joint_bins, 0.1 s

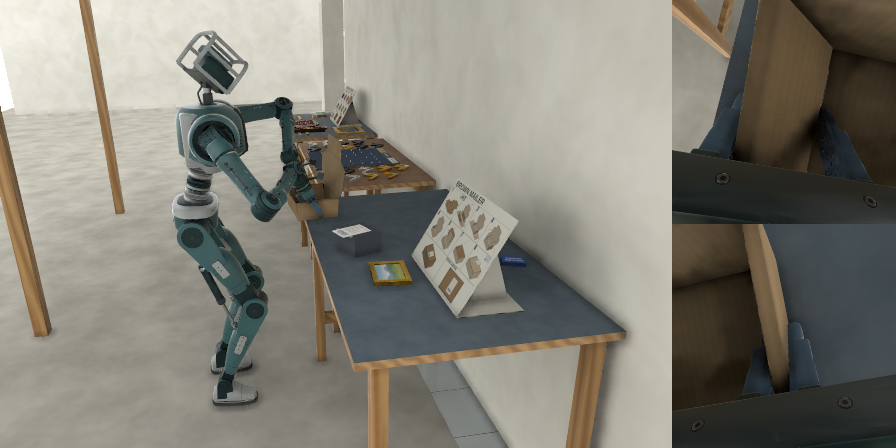R joints 36 36 -62 121 24 -89 61, 431 -115 849, 49 5 -87, 10 -100 0, 9. L joints 96 26 -127 118 52 -63 -69, 417 107 845, 39 3 -92, 7 -100 -1, 56. Torso joints 410. Base. Camera 172 -2210 1567, 14 93 -34, 99 -16 -2

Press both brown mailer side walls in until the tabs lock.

128 128 128 128 128 128 128 0 129 131 127 129 127 129 127 106 128 128 128 128
